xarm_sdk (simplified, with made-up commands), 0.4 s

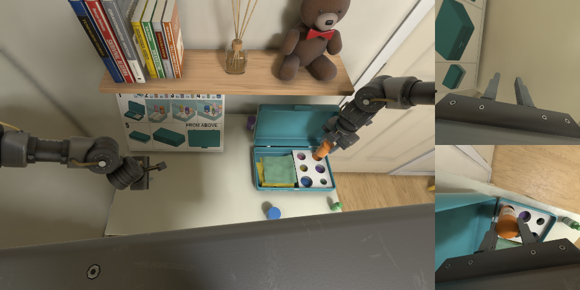R 467 -475 917, 0 0 -100, -92 -40 0, 41. L 436 221 886, 37 -4 -93, -93 7 -37, 32. Base. Head -6 60. Camera 116 -7 1618, 49 -5 -87, -10 -99 0
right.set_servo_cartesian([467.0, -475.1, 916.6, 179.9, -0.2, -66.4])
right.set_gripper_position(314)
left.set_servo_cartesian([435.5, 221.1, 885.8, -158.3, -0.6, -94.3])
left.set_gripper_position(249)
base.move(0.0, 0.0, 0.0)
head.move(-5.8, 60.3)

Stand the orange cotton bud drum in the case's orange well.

right.set_servo_cartesian([466.0, -471.4, 910.7, 179.9, -0.2, -66.5])
right.set_gripper_position(253)
left.set_servo_cartesian([435.5, 221.2, 885.7, -158.3, -0.6, -94.3])
base.move(0.1, 0.0, 0.0)
